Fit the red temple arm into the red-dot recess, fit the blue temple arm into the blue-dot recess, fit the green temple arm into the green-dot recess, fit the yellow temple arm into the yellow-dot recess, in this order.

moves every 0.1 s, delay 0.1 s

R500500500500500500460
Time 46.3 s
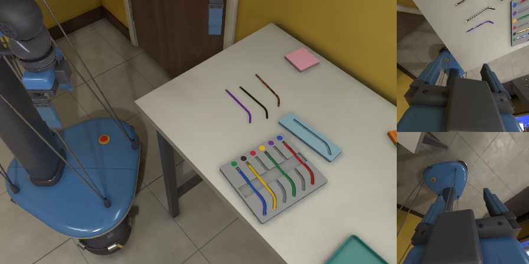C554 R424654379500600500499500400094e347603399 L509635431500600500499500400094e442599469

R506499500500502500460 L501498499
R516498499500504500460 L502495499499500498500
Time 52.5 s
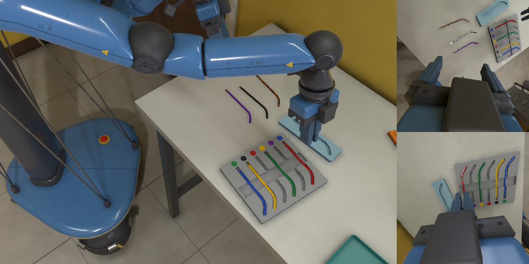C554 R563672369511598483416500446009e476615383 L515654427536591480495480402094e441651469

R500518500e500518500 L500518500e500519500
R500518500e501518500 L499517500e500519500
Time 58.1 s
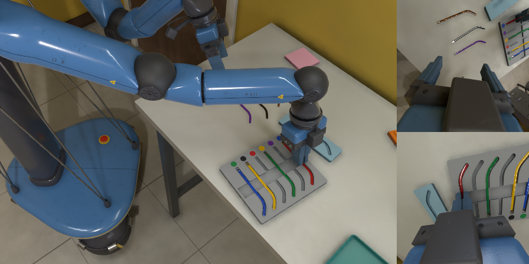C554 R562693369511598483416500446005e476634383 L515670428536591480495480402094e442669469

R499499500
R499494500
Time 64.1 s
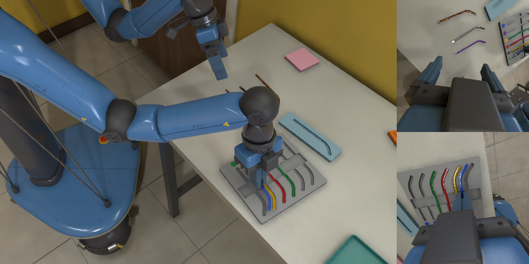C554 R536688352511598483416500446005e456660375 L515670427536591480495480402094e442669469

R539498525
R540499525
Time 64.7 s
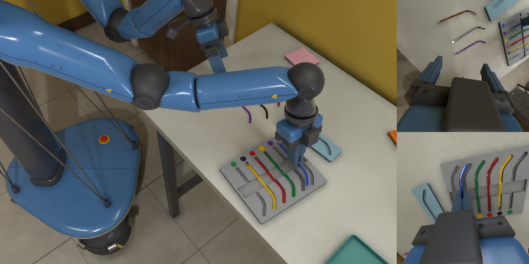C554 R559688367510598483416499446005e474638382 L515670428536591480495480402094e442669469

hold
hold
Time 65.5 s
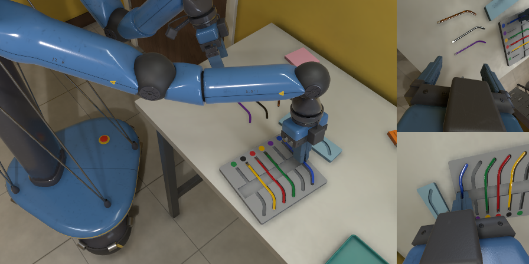C554 R562691369511598483416500446005e476634383 L515670428536591480495480402094e442669469

R500506500
R500503500
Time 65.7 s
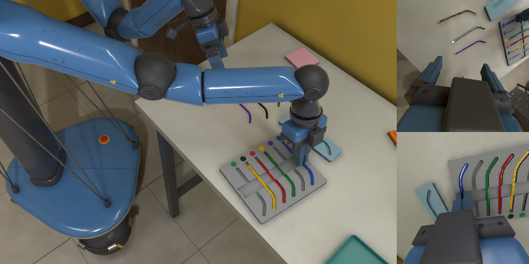C554 R562692369511598483416500446005e476634383 L515670428536591480495480402094e442669469

hold
hold
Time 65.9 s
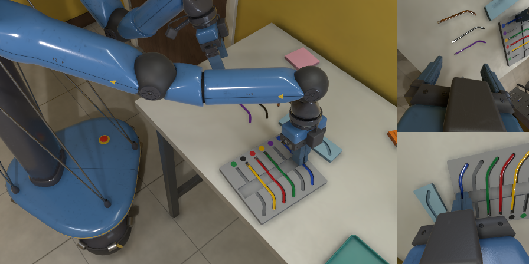C554 R562693369511598483416500446005e476634383 L515670428536591480495480402094e442669469

R499500500500500500510
R499500500500500500505
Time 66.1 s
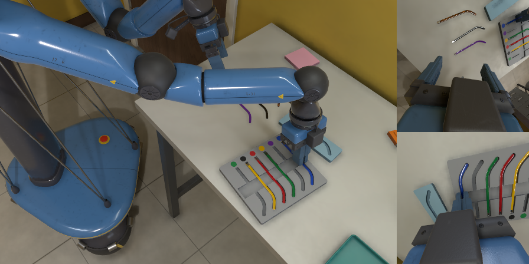C554 R562693369511598483416500446005e476634383 L515670428536591480495480402094e442669469

hold
R500500500
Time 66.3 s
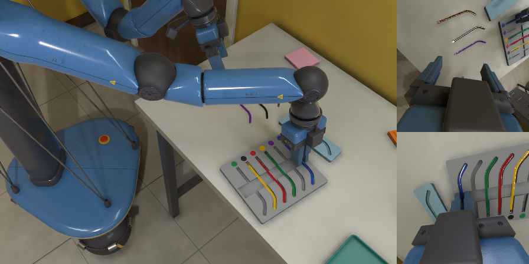C554 R562693369511598483416500446015e476634383 L515670428536591480495480402094e442669469

R500496500
R500490500
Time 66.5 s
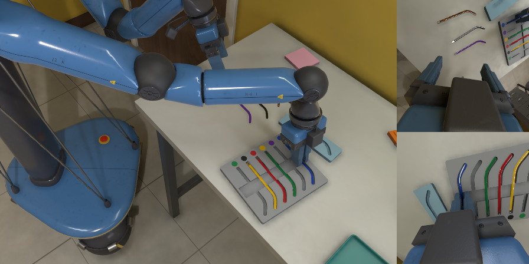C554 R562693369511598483416500446010e476634383 L515670428536591480495480402094e442669469

R497488498
R491489494
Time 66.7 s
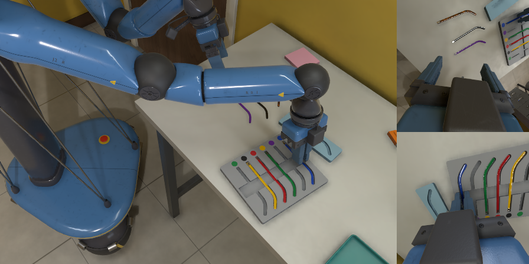C554 R562690369511598483416500446010e476634383 L515670428536591480495480402094e442669469

R483493490
R477496486
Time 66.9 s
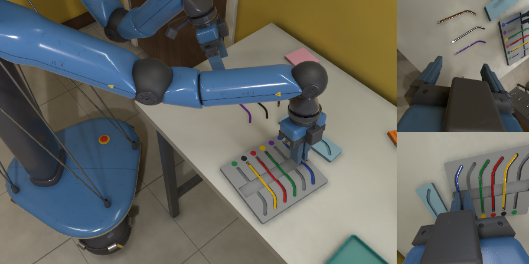C554 R560688367511598483416500446010e474637382 L515670428536591480495480402094e442669469

R477500485
R481505488
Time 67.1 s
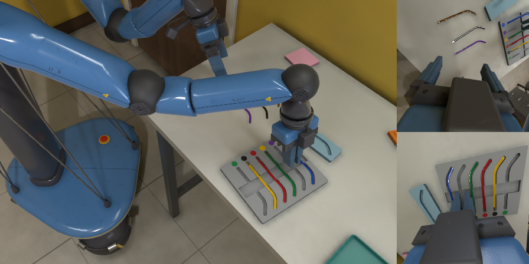C554 R554687364511598483416500446010e470644381 L515670428536591480495480402094e442669469

R488505493
R495503497
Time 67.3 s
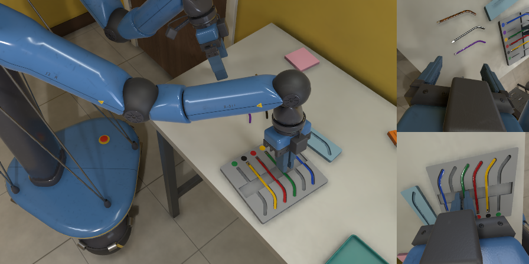C554 R551689362511598483416500446010e467649380 L515670427536591480495480402094e442669469

hold
hold
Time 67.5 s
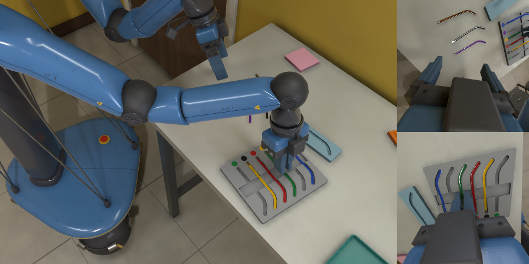C554 R550689361511598483416500446010e466650379 L515670428536591480495480402094e442669469

hold
R501504501500500500504
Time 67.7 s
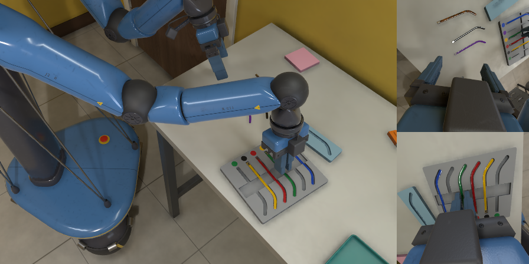C554 R550689361511598483416500446010e466650379 L515670428536591480495480402094e442669469

R502508501
R502508501
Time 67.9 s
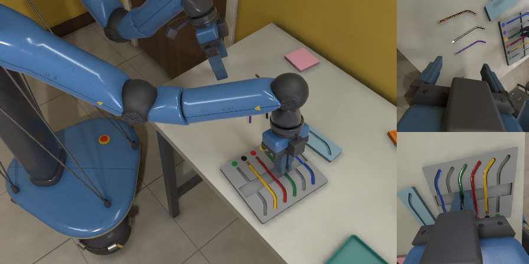C554 R550691362511598483416500446010e466650379 L515670428536591480495480402094e442669469

R501506500
hold
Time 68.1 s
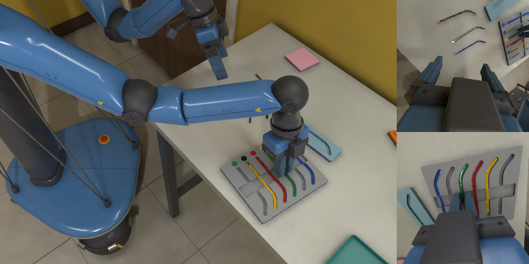C554 R551692362511598483416500446014e466650380 L515670428536591480495480402094e442669469

hold
hold
hold
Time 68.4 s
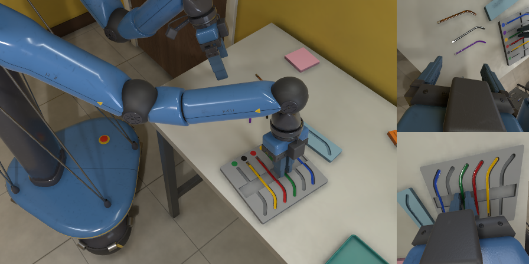C554 R551693362511598483416500446014e466650380 L515670428536591480495480402094e442669469

hold
R500500500500500500486
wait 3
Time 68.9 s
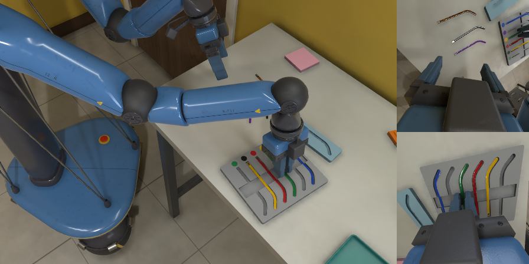C554 R551693362511598483416500446014e466650380 L515670428536591480495480402094e442669469

hold
hold
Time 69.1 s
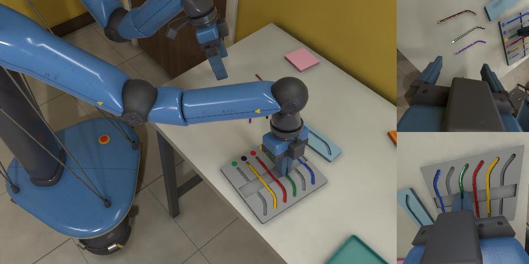C554 R551693362511598483416500446005e466650380 L515670428536591480495480402094e442669469

R500496500
R500490500
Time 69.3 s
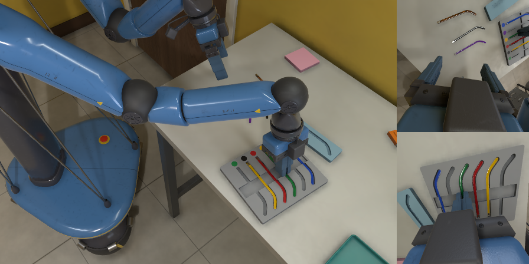C554 R551693362511598483416500446005e466650380 L515670428536591480495480402094e442669469

R497488499
R491490496
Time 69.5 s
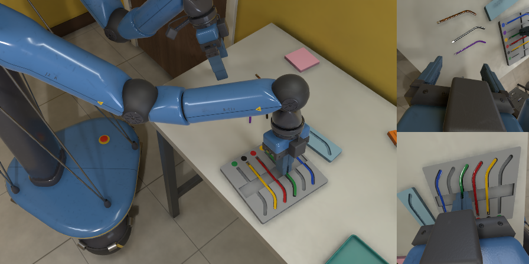C554 R551690362511598483416500446005e466649380 L515670427536591480495480402094e442669469

R484493490
R476496485
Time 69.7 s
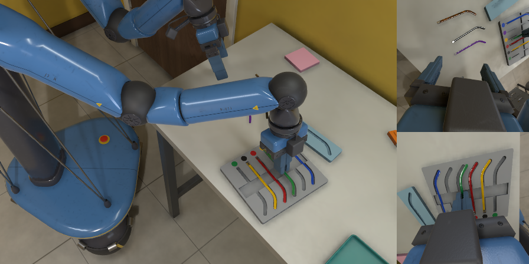C554 R548688360511598483416500446005e465651379 L515670428536591480495480402094e442669469

R472498483
R471500482
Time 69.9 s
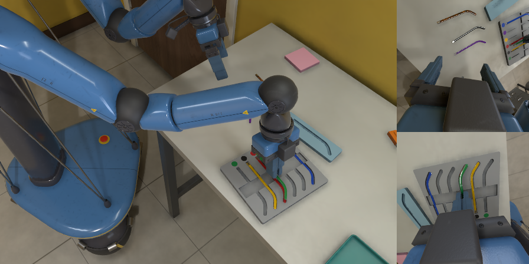C554 R544688357511598483416500446005e462655378 L515670428536591480495480402094e442669469

R475502484
R481504489
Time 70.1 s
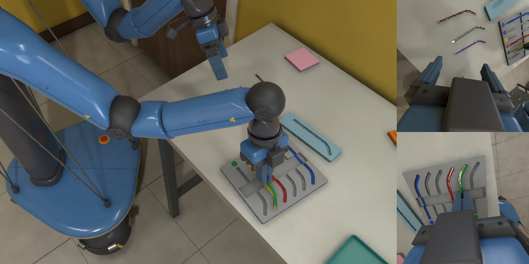C554 R536688352512598483416500446005e457659376 L515670427536591480495480402094e442669469

R489504494
hold
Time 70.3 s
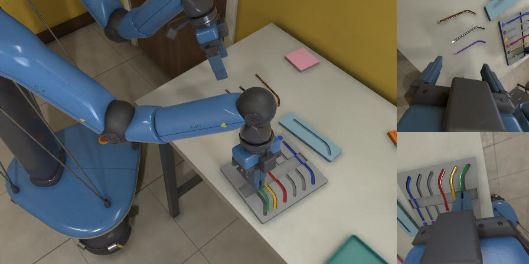C554 R533689350511598483416500446005e454662375 L515670427536591480495480402094e442669469

hold
hold
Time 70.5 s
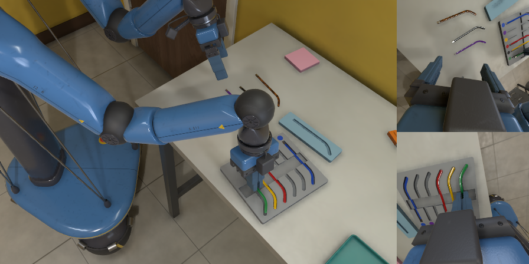C554 R532689350511598483416500446005e454663375 L515670428536591480495480402094e442669469

R500504500
R500509500
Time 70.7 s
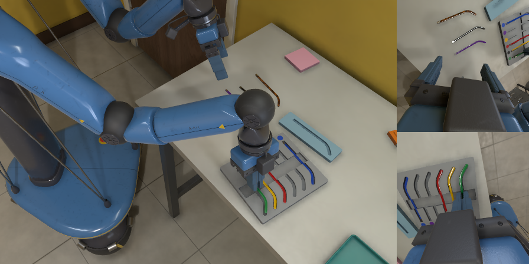C554 R533689350511598483416500446005e454662375 L515670428536591480495480402094e442669469

R500509500
R500506500
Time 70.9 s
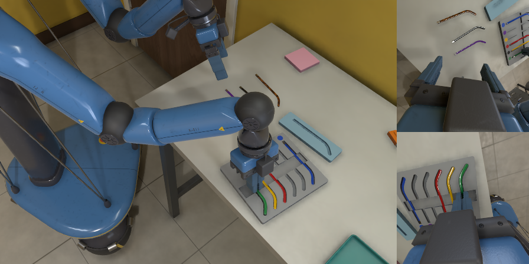C554 R532692350511598483416500446005e453663375 L515670428536591480495480402094e442669469

R499503500
hold
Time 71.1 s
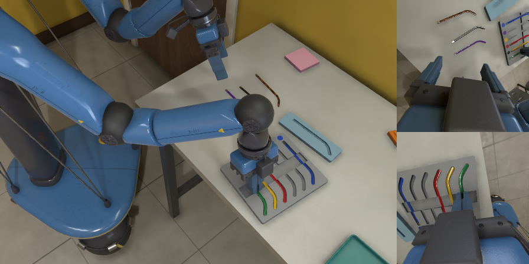C554 R532693350511598483416500446005e453663375 L515670427536591480495480402094e442669469

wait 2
R500500500500500500510
R500500500500500500509
hold
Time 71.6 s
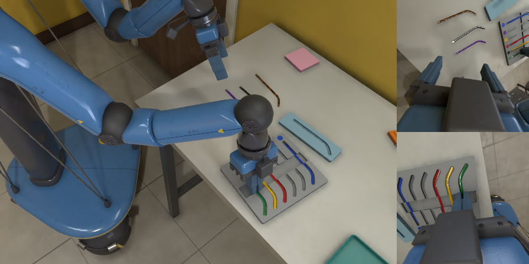C554 R532693350511598483416500446005e453664375 L515670428536591480495480402094e442669469

hold
hold
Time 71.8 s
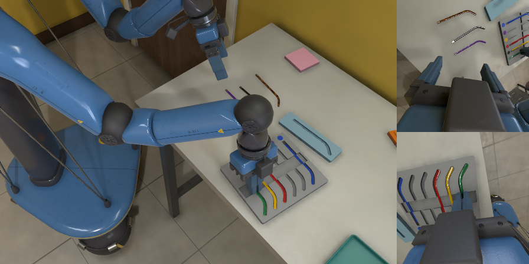C554 R532693350511598483416500446005e453664375 L515670428536591480495480402094e442669469

hold
R500496500
R500490500
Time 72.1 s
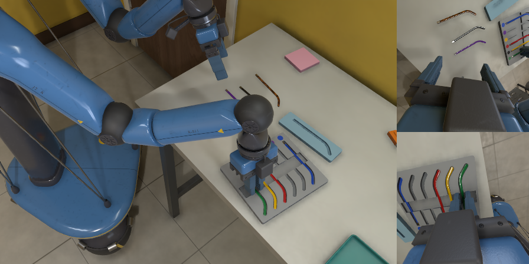C554 R532693350511598483416500446014e453664375 L515670428536591480495480402094e442669469

R503487502
R509489506
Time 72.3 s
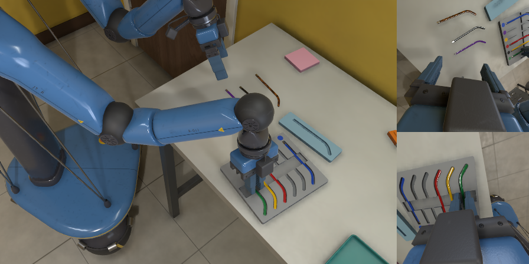C554 R532691350511598483416500446014e453663375 L515670428536591480495480402094e442669469

R513494509
R514501509
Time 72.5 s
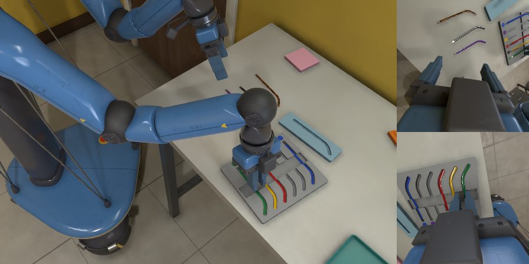C554 R534688351511598483416500446014e455661375 L515670427536591480495480402094e442669469

R510504507
R504502503
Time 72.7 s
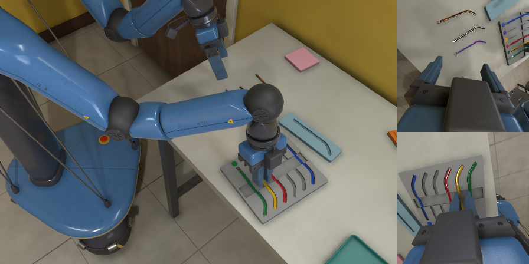C554 R537689353511598483416500446014e457659376 L515670428536591480495480402094e442669469

hold
hold
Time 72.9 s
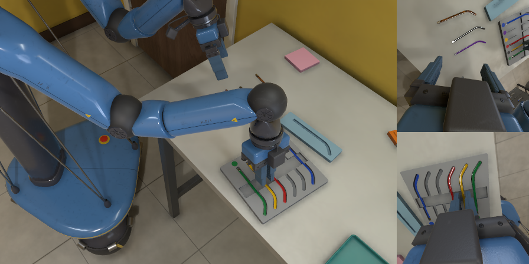C554 R539689354511598483416500446014e458659376 L515670428536591480495480402094e442669469

hold
R500504500
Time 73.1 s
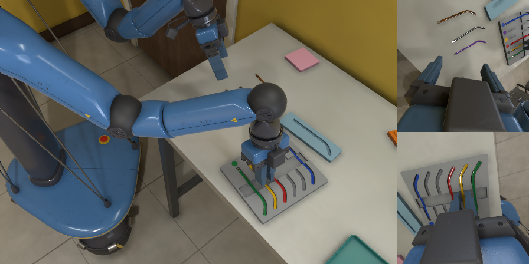C554 R538689354511598483416500446014e458659376 L515670427536591480495480402094e442669469

R500508500
R500509500
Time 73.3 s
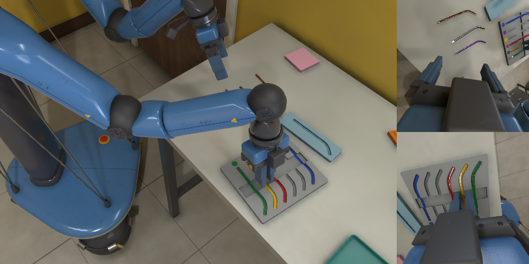C554 R538689354511598483416500446014e458659376 L515670428536591480495480402094e442669469

R500506500
R500503500
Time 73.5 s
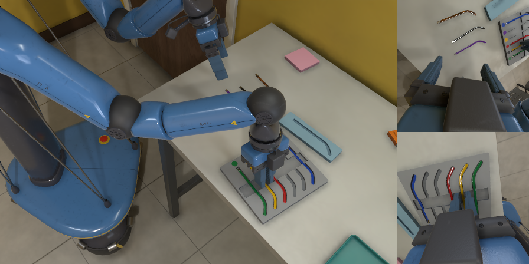C554 R539692354511598483416500446014e457660376 L515670428536591480495480402094e442669469

hold
hold
